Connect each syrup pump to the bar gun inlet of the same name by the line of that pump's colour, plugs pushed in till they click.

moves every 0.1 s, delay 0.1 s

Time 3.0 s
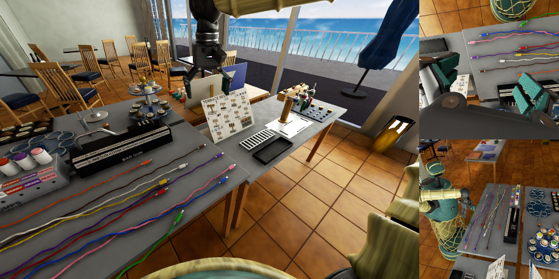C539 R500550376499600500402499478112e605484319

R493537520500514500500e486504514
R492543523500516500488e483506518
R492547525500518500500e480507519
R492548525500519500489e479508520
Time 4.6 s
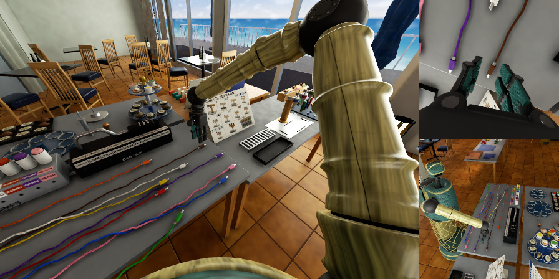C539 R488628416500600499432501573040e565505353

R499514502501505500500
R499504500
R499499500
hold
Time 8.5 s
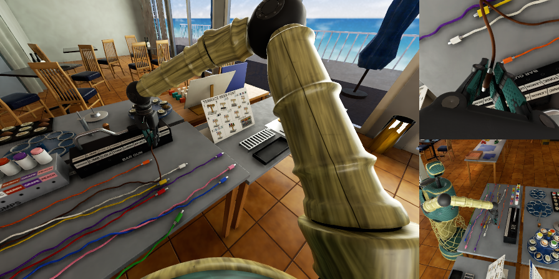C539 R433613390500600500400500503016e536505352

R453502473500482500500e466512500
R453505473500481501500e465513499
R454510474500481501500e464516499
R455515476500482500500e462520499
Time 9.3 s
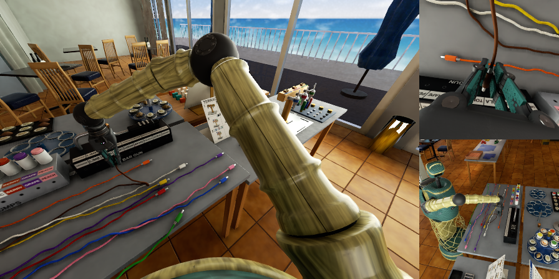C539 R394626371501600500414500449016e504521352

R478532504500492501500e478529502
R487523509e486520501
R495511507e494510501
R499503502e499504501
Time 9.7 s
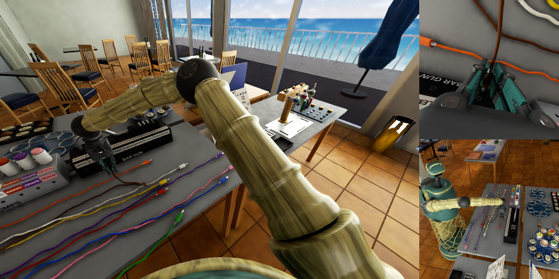C539 R385638372500600500420500440016e494533352

hold
hold
hold
hold
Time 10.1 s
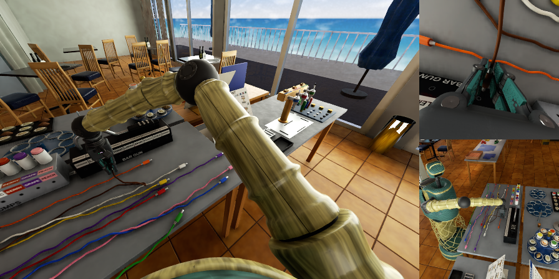C539 R385638373500600500420500440016e494534353

R501499501
R501498502
R501498503
R499499504
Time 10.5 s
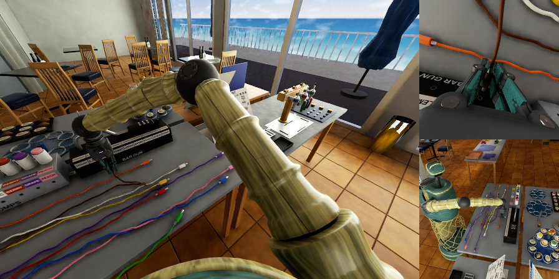C539 R385637373500600500420500440016e494534353

R497500504
R496500504
R497500504
R497500504
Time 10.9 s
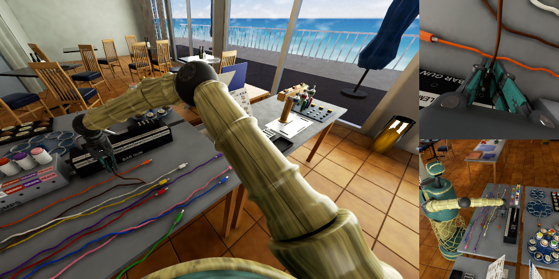C539 R384637375500600500420500441016e493535353

R497500504
R497500504
R497500504
R497500504
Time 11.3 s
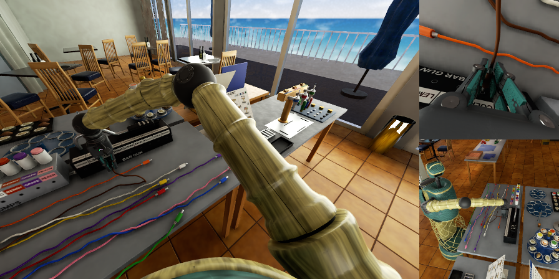C539 R383637377500600500420500440016e492536352

R497500504
R497500504
R497500504
R496499505
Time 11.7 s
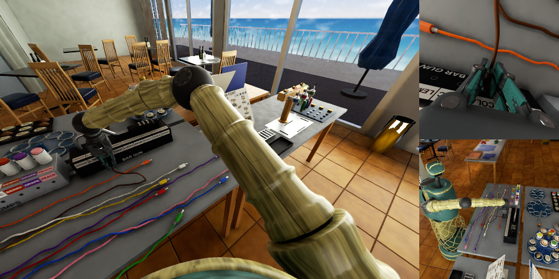C539 R382638379500600500420500441016e490538352

R496499506
R496500506
R496499506
R495499507
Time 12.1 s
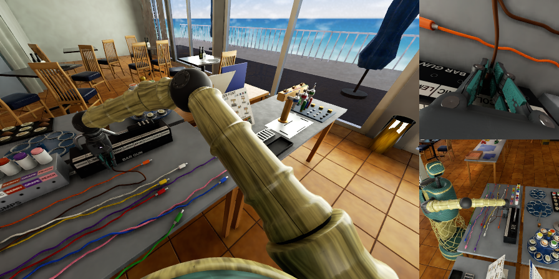C539 R380637380501600499420500440016e489539352

R494500507
hold
hold
hold
R499500502
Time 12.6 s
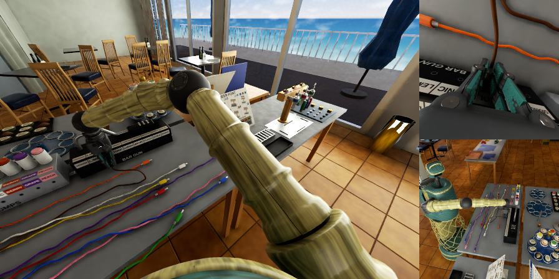C539 R380637381501600499419500441016e488540352

R500500499
R501499499e504498502
Re502501502
hold
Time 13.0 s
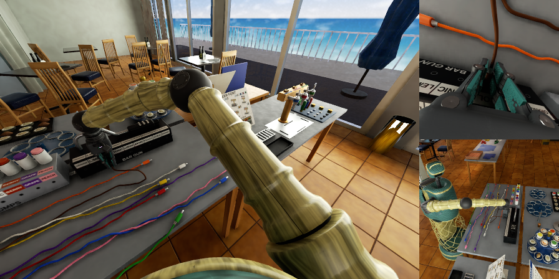C539 R380638381500600500420500441016e489539352

hold
R500499500
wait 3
R500500500500500500512
hold
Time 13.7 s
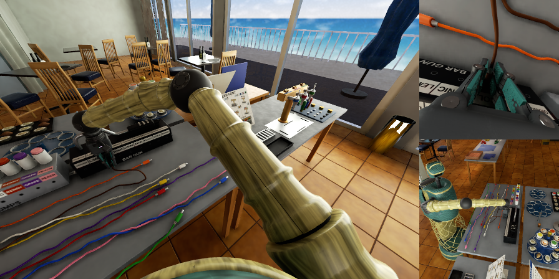C539 R380638381500600500420500440016e489540352

hold
hold
R501499499
R505490495
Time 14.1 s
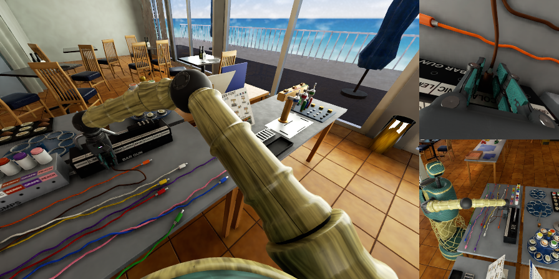C539 R380638381500600500420500440028e489540352

R509480490
R512479491500506500500
R514486495500513500500
R514493500500517500500e511486500
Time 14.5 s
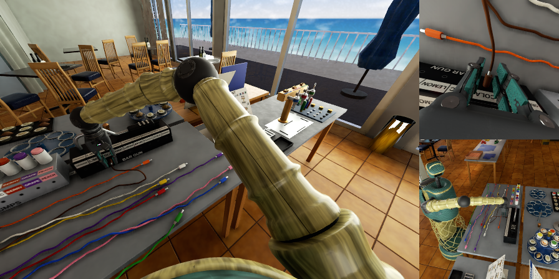C539 R384631378500600500416500446028e493533352

R514496503500518499500e511490501
R515499504500518499500
R515500504500518500500
R514500504500519500500
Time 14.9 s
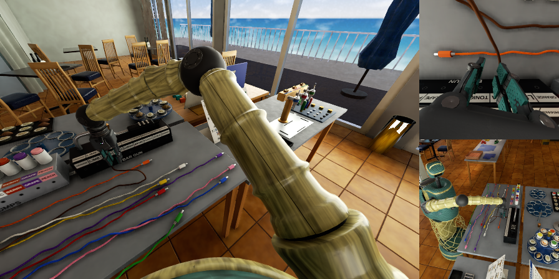C539 R391629379500600500403500474028e498526351

R515500505500519500500
R514501505499519500500
R514501506499518500500e508493500
R514501505500518500500e508493500
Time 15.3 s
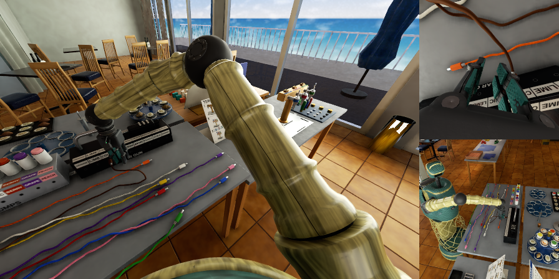C539 R397630381500600500400500500028e501522351

R515500505500518499500e507491498
R515500505500518499500e506490497
R514500505500519500500e506490497
R514502505500519500500e506491497
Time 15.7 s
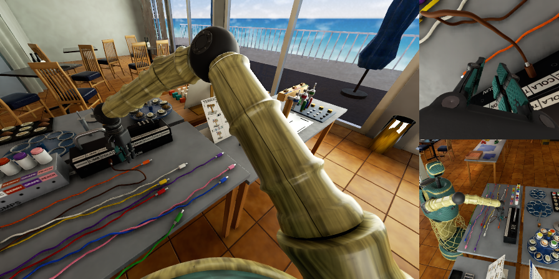C539 R404630383500600500404500528028e504518350

R514501505500518500500e505491497
R514502505500518500500e504491497
R514503504500519500500e503492497
R514505504500519499500e502494497
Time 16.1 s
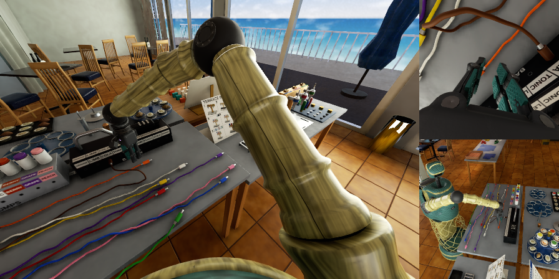C539 R410631385500600500416500554028e506514349

R512506505500518499500
R510510503500518500500
R507512502500518500500
R504508501500512500500
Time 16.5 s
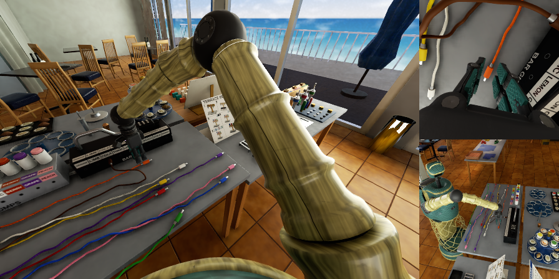C539 R415635387500600500434500575028e507511347

hold
R500500500
hold
hold
R499505503501500500500
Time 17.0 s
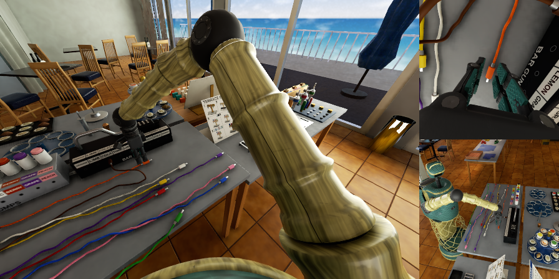C539 R415636387500600500440500580028e505511346

R498512506
R498516505e497512506
R498518503500500501500e497512506
R499515501e497508504
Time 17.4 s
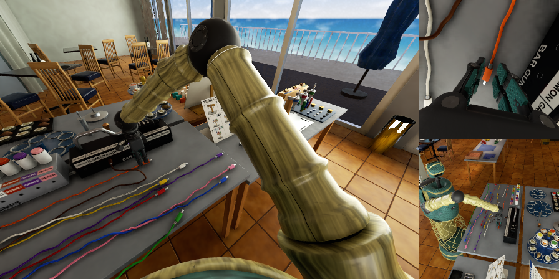C539 R415641389500600500440500580028e504514348

R500512499501500500500e497506502
R500509500
R500507500
hold
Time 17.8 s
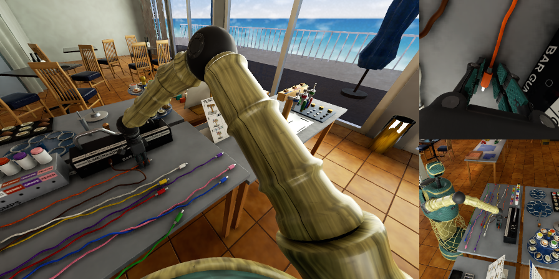C539 R415647390499600501440499580028e502518349

R500501499500500500472
hold
R500501500
hold
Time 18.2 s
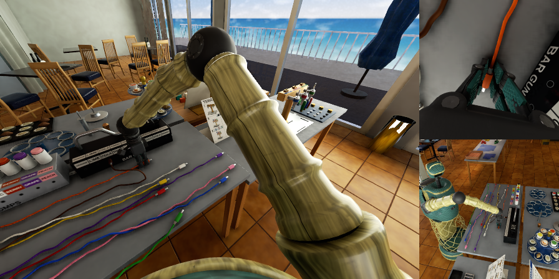C539 R414647389499600501440499580016e502518349

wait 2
R500488501
R500475501500498500500
R499466500500491500500
R498466499500485500500e515490501
